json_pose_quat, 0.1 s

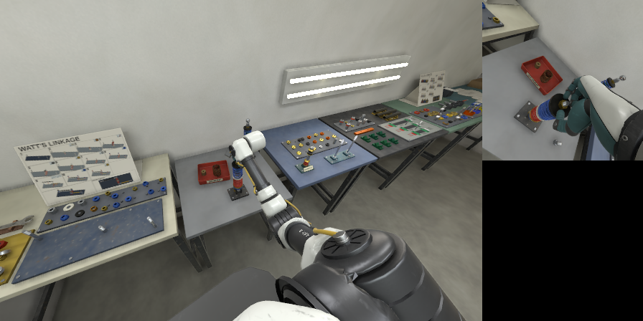R 558 -339 244, 0 -1 -100, 100 0 0, 15, tips 17 26 106, 17 68 108, 6 43 73, -10 40 65, -22 39 59. Base. Head -32 43. Camera 62 -49 806, 62 -39 -68, -53 -85 0
{"arm": {"position": [0.558, -0.339, 0.244], "rotation": [0.001, 0.709, 0.705, -0.004], "gripper": 0.015, "thumb": [0.017, 0.026, 0.106], "index": [0.017, 0.068, 0.108], "middle": [0.006, 0.043, 0.073], "ring": [-0.010, 0.040, 0.065], "little": [-0.022, 0.039, 0.059]}, "base": [0.000, 0.000, 0.000], "head": [-0.560, 0.749]}

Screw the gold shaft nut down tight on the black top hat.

{"arm": {"position": [0.559, -0.338, 0.243], "rotation": [-0.002, 0.519, 0.855, -0.002], "thumb": [0.017, 0.025, 0.106], "index": [0.017, 0.068, 0.107], "middle": [0.006, 0.043, 0.074], "ring": [-0.010, 0.040, 0.066], "little": [-0.021, 0.039, 0.059]}, "head": [-0.558, 0.749]}
